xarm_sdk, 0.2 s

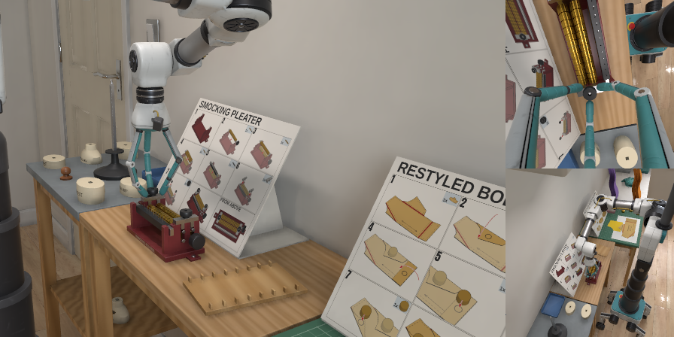R 355 133 95, 0 1 -100, -81 59 0, 31, tips 0 -22 199, 19 10 199, -19 11 199. Camera 4 -1041 500, 44 85 -28, 89 -45 3
arm.set_servo_cartesian([354.6, 132.5, 94.9, 179.9, 0.3, -126.1])
arm.set_gripper_position(148)
arm.move_thumb(0.0, -21.5, 198.8)
arm.move_index(18.9, 10.4, 199.3)
arm.move_middle(-19.0, 11.0, 198.9)

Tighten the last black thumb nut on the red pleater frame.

arm.set_servo_cartesian([354.7, 132.5, 95.1, 180.4, 0.1, -93.1])
arm.set_gripper_position(162)
arm.move_thumb(0.0, -22.9, 198.8)
arm.move_index(20.0, 10.8, 199.2)
arm.move_middle(-19.2, 11.1, 198.8)
